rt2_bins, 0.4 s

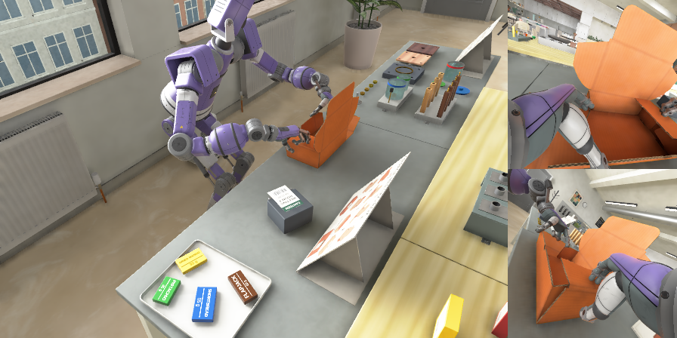R 531 -125 84, 39 31 -87, 61 62 50, 56, tips 15 13 125, 24 83 126, 6 84 126, -10 40 66. L 556 139 76, -2 -79 -61, -100 4 -2, 96, tips 14 26 117, 22 -95 127, 5 -100 126, -10 -40 66. Base. Camera 969 -1257 925, -39 68 -62, 88 48 -3

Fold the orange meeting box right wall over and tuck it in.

0 132 131 127 136 112 131 128 129 133 127 128 128 127 127 129 127 128 128 128 128 128 128 128 128 128 0 128 128 128 127 132 128 128 125 128 128 128 128 128 128 128
